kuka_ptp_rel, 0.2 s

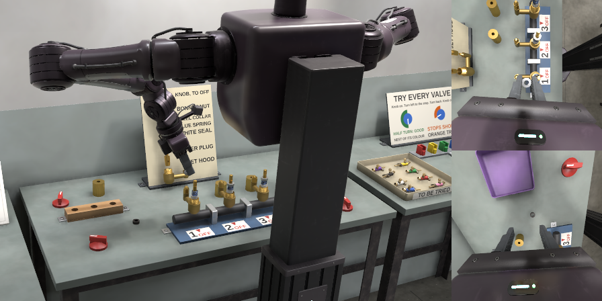R joints 97 62 -122 121 -66 -10 62, 364 -256 156, 0 0 -100, -100 10 0, 54. L joints 75 67 -104 133 -53 -9 53, 294 123 170, -3 -41 -91, -100 8 0, 19. Torso joints 846. Base. Camera -1121 741 896, 82 -42 -40, -43 -90 6

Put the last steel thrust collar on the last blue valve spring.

R: PTP_REL {A1 -0.02, A2 -0.07, A3 0.01, A4 -0.10, A5 0.01, A6 0.05, A7 -0.02}
L: PTP_REL {A1 -0.95, A2 -0.74, A3 -0.50, A4 2.03, A5 -0.58, A6 -1.07, A7 -2.08}
L: GRIP(14.9)
